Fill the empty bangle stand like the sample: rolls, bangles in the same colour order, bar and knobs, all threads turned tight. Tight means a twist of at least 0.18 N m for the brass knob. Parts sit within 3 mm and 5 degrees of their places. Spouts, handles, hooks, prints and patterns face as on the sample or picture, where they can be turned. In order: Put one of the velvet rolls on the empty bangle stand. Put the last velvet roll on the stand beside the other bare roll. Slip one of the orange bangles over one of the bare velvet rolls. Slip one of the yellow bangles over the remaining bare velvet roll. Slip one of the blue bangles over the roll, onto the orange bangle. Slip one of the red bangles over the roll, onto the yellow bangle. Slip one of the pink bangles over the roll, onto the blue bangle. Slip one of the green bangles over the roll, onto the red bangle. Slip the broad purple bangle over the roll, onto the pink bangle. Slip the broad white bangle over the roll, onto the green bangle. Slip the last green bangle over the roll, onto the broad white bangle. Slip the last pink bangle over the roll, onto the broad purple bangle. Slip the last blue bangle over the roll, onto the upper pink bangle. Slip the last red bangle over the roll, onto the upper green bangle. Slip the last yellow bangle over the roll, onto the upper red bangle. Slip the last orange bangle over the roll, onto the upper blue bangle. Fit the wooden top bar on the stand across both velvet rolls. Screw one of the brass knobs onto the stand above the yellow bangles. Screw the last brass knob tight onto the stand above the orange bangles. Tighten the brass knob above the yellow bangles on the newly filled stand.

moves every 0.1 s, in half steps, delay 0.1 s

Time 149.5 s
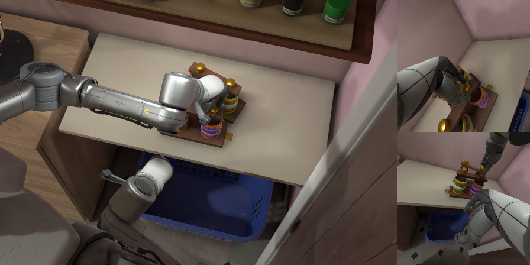C564 R481797361480597516562500578044t512509634i516592635m507547580r489543571e532783275 L523786408502600501431502428013t515471634i517430636m507453580r489456572e417750400

L496498498t504466488i506531486m500500497r500500497
L496498500502508501500t506455479i509542476m500500496r500500497
L496498498500518500500t505457479r500500497
L496496498500534500500t505456479i509542476m500500497r500500497
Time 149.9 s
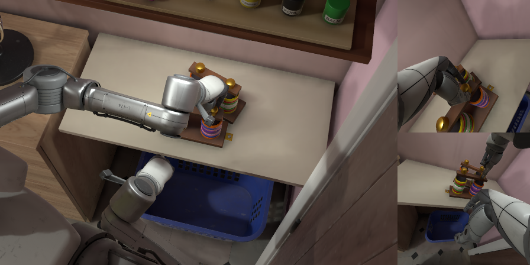C564 R481797361480597516562500578044t512509634i516592635m507547580r489543571e531783275 L523786407501600502434502425009t515469634i517433635m507453577r489456569e418750399

L496496498500548500500t505457479m500500497r500500497
L497496501500550500500t505458479i509544475m500500497r500500497
L497496501498546499500t505458479m500500497r500499497e476472530
L497498501498538499500t505458479m500500497r500499497
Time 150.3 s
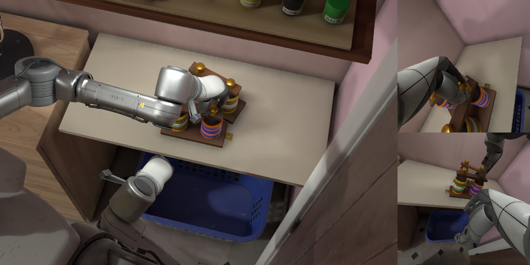C564 R481797361480597516562500578044t512509634i516592635m507547580r489543571e532783275 L523786407501600502415502447009t516467633i516431635m507453573r489456565e413748403

L497496501498528499500t505459480m500500497r500499497
L499496502500518500500t505459480i510545474m500500497
Lt505459480m500499498r500499498
Lt505459480m500499498
